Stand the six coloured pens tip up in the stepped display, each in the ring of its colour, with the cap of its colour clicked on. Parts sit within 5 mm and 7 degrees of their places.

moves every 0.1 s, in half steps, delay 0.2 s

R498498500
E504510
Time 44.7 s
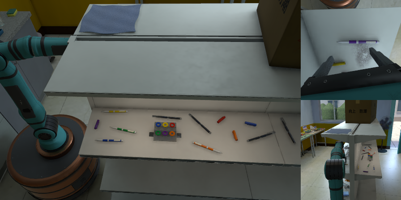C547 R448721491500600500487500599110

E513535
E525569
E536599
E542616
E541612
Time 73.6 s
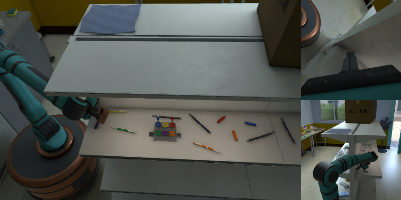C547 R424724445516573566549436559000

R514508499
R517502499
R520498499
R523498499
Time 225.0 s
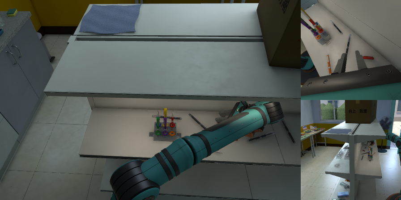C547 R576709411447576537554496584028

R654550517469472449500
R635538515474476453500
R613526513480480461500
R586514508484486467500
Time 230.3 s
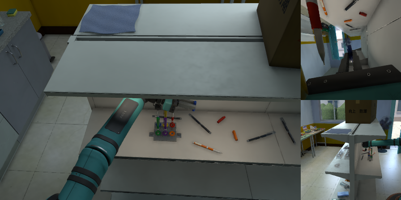C547 R534682412597522486512511599012

R351472493513498491500
R377478475512502497500
R415486463510506503500
R444492459509508507500
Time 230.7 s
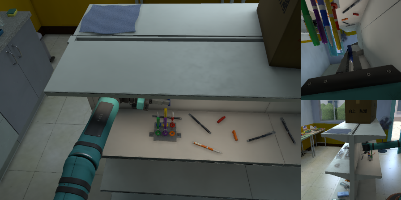C547 R509678413598515491509503600012

R471498469505508508500
R486500481
hold
hold
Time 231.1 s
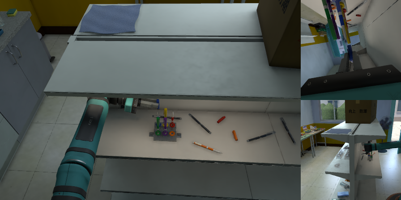C547 R502677408598519488512500599012

hold
hold
hold
R501496496
R503496496
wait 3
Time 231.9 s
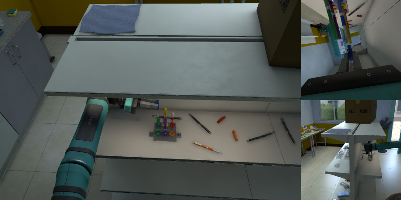C547 R502677407597519488513500599012

hold
R498506496500500502500
R498514496
R498522496
R498528498
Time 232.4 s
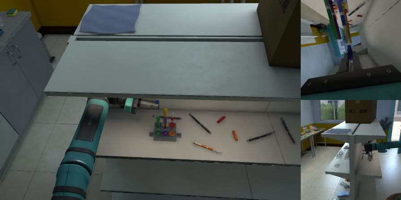C547 R502678407597520488513500599012

R500536498
R500544498
R500546498
R500542498
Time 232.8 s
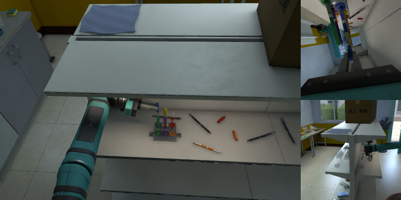C547 R502684407597520488513500599012

R500534498
R500528498500500502500
R502524498501500504500
R502520498
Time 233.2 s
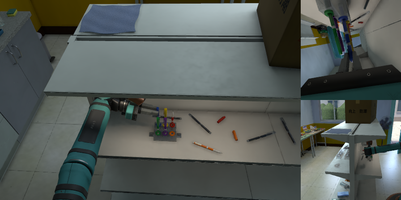C547 R502690407597520488512500599012

R502516498501500506500
R502514498
R502508500499500504500
R500502500498500502500
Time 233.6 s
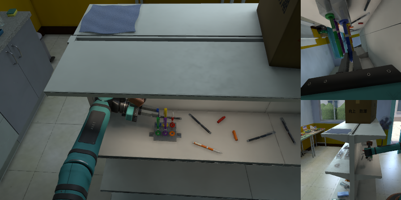C547 R502691407597520488512499599012

R498494498
R498490498
R498488496500500500500
hold
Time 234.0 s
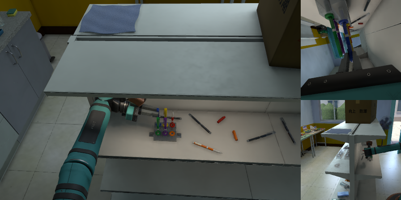C547 R502690408597520488512500599012

hold
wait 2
R500500498
R502504498500500502510
R502504498500500502509
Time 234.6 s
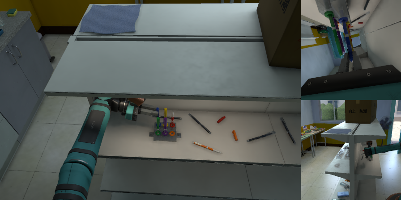C547 R502689407597520488512500599012

hold
hold
hold
hold
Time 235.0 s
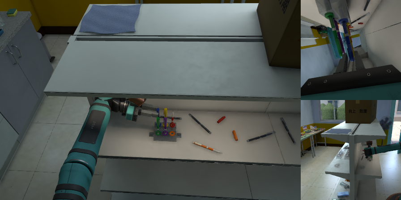C547 R502690407597520488512500599021

R488496498
R476490499500500498500
R472474502498500496500
R478456503495500493500
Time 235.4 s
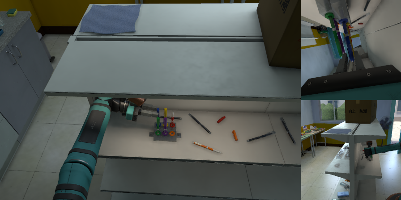C547 R501690407597520488512500599021

R502444504491500489500
R531444504489500489500
R571454507485502490500
R608468511483502494500
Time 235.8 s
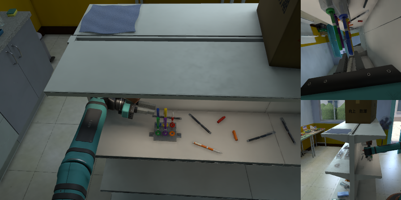C547 R499684408598516488512503599021

R637484513482502502500
R655496511485502510500
R664512505490502517500
R665528499497502525500
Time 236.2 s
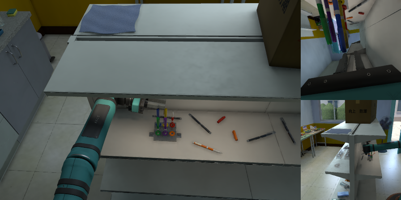C547 R515679410598513485514512598021

R662546489500502530500
R657562484501502536540
R649580481502504542540
R641594481502504548540
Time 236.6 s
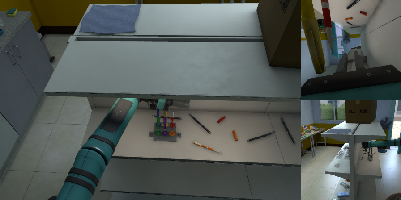C547 R541684411595526483513516598021

R633606485503502552520
R628612490505498558500
R621616498509496563500
R613614507513494571500
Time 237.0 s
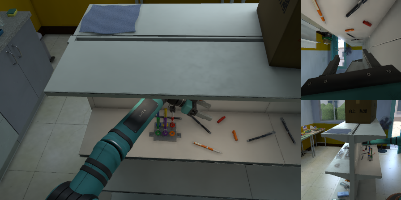C547 R563699408585549481511519598071

R594598517518494577500
R571578524520492581500
R539550533518490584500
R510528538514484584500
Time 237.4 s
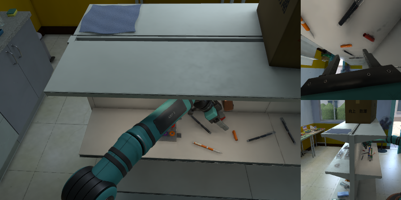C547 R581717409560579487501515599071

R483508540510478580500
R468498536508474571500
R465490529505476553500
R469488520503482537500
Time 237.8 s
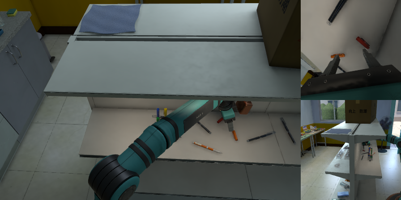C547 R584722415521598497489505599071

R478490510502488521500
hold
hold
hold
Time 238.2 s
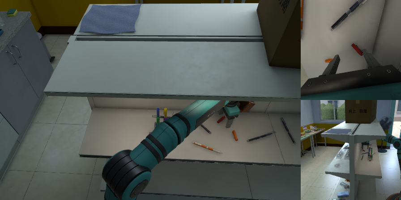C547 R580721418501600500478500598071

hold
R498498500
hold
R496498501
hold
R496498501
hold
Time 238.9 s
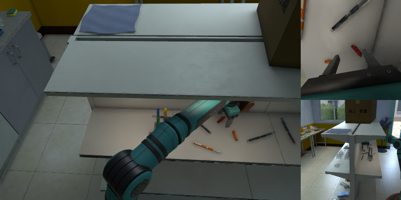C547 R579721418500600501477499597071

hold
R498506500
R498516500
R498530500498500500500
R498536500
R498532500
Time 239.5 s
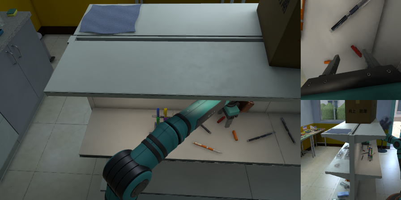C547 R579723419500600501477499597071

R498524500
hold
hold
hold
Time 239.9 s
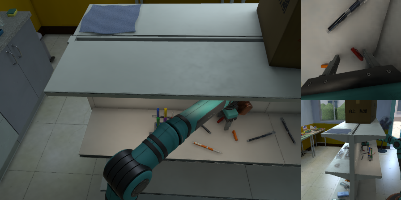C547 R579728419500600500478500597071

R498498500500500500480
hold
hold
hold
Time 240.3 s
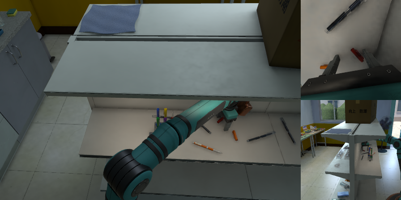C547 R579729419500600500478500597058

R497498497500500498480
hold
hold
R498498500
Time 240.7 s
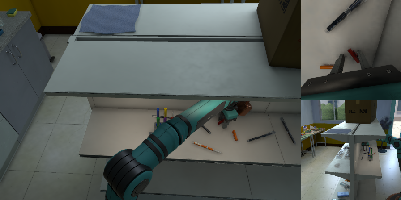C547 R579729419500600500478500597031

hold
R498498500500498500469
hold
hold
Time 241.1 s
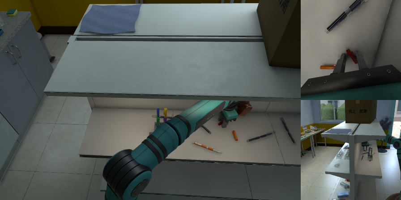C547 R579729419500600500477500597013

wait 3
R498484500
R496470499501500502500
R488464499513496515500
R476464496527492531500
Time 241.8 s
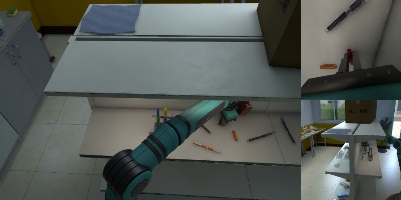C547 R579728418500600500477500597012

R461466492544480546500
R445460490559468552500
R431450487570454546500
R420440487577448535500
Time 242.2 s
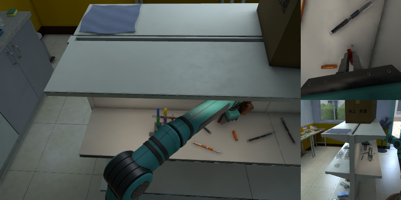C547 R575723418484598514472482594012

R414430485580442519500
R410426485582442509500
R407422486584442498500
R407420488587446490500
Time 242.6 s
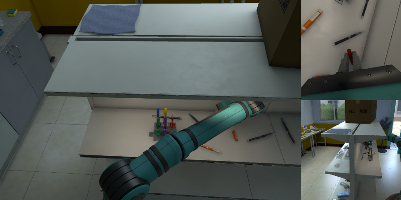C547 R564714416459581541455442568012

R408420487588448483500
R409420488589454477500
R411422487588458472500
R409422486590462469500
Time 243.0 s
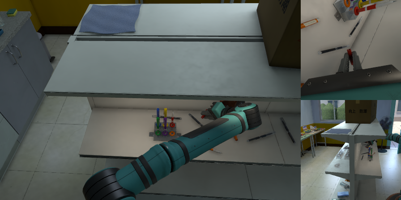C547 R549702414447560560438424520012

R412422485590468465500
R412424483591472464500
R413428483592478462500
R414434481592482460500
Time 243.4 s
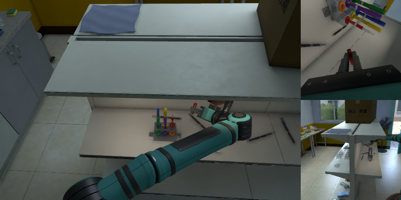C547 R536690412442537573426439472012

R418444482586488461500
R425458483578492464500
R442478486560494471500
R458496489543496479500
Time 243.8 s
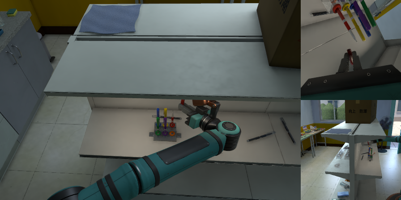C547 R523680410440512579421477443012

R476504492524498488500
hold
R494500498
hold
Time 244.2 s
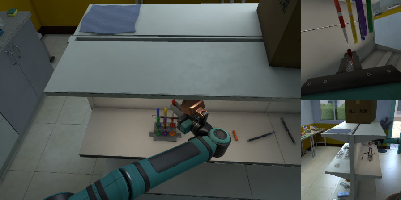C547 R516679408439500579421500439012

hold
R498506499
R498514499499500502500
R498522499
R498528499
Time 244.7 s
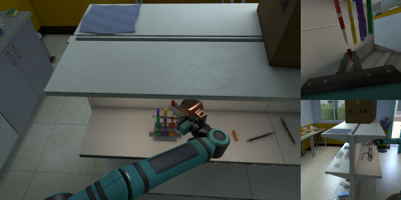C547 R516680408439500579421501439012

R498536499
R498542499
R498544499
R498542499
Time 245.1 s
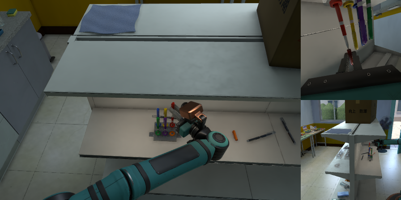C547 R516685408439500579421500439012

R498536499
R498530499
R498524499497500498500
R496520499
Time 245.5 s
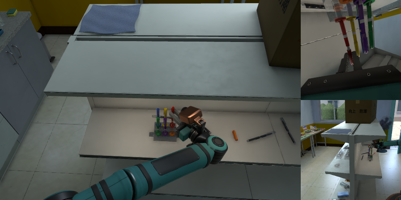C547 R516692408439500579421500439012

R497514500
hold
R499508502
R499500502498500499500
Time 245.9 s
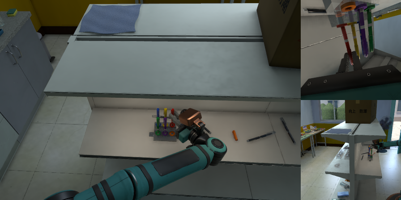C547 R516693408439499579421501439012

R497494500
R498488499500500500500
hold
R497488498
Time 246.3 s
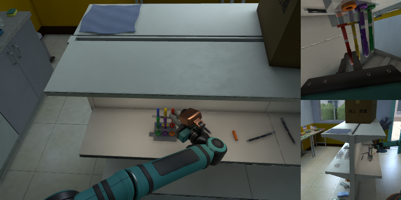C547 R516693408439500579421500439012

hold
hold
hold
R498502499
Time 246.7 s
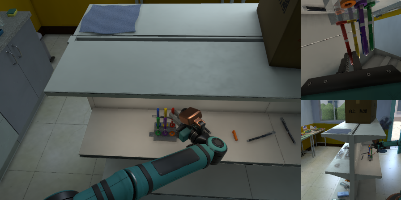C547 R516692408439500579421500439012

R497506498500500500510
R497506498500500500509
hold
hold
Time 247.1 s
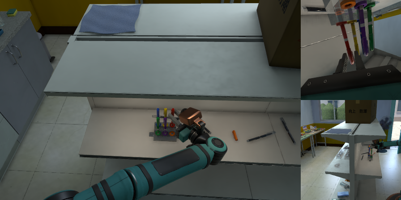C547 R516693408439500579421500439022

hold
hold
hold
hold
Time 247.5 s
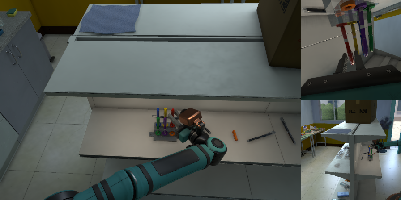C547 R516693408439500579421500439021

hold
R506496489
R516496479500498497500
R533504467493496487500
R549518460482492474503
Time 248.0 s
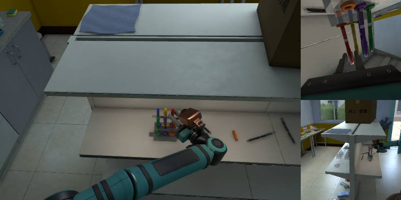C547 R516693407439500579421500439021

R569538455469488455500
R582554453457482442500
R592566449448476434500
R597570447445472430500
